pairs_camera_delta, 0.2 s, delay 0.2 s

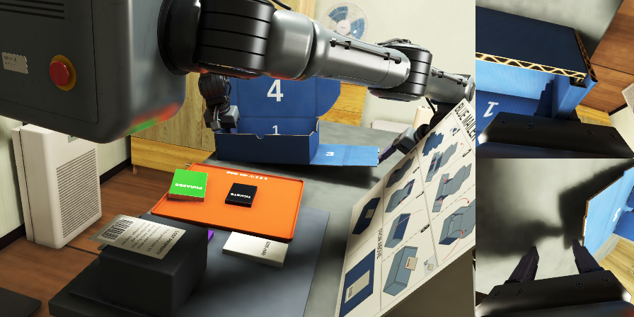R 426 23 1147, -36 54 76, -80 -60 5, 66. L -28 -53 1292, 20 72 66, -95 -4 32, 15. Base. Camera 1403, 7 -92 -38

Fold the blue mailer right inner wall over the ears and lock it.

R: position x=-9 y=-31 z=-9 rotation rx=+0.0 ry=+0.1 rz=+0.0 grip=-7 | L: position x=+0 y=+1 z=+0 rotation rx=-0.1 ry=+0.0 rz=-0.1 grip=-5
